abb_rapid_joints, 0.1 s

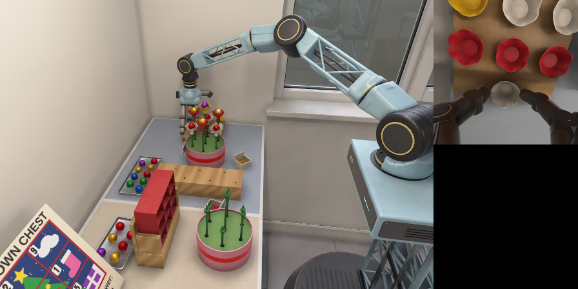R joints 51 68 40 59 -39 66 -112, 797 -467 56, 0 4 -100, -13 99 4, 45, tips 0 -36 176, 30 121 160, 0 32 178, -30 119 162. Torso joints 485. Base. Camera 473 820 786, 13 -83 -54, -99 -16 0
MoveAbsJ [50.7,68.4,40.1,59.0,-39.1,65.8,-111.7], vmax, fine, tool0;
g_MoveTo 45.2;
Set_thumb [0.0,-36.2,175.8];
Set_index [30.3,121.2,159.7];
Set_middle [0.0,32.4,178.0];
Set_ring [-30.3,118.6,162.3];
Set_torso [484.6];
Set_base [0.0,0.0,0.0];

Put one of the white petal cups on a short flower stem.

MoveAbsJ [50.9,66.6,40.5,59.0,-38.2,67.5,-112.0], vmax, fine, tool0;
g_MoveTo 30.0;
Set_thumb [0.0,-33.0,174.8];
Set_index [30.3,114.2,165.7];
Set_middle [0.0,28.3,177.3];
Set_ring [-30.3,117.6,163.3];
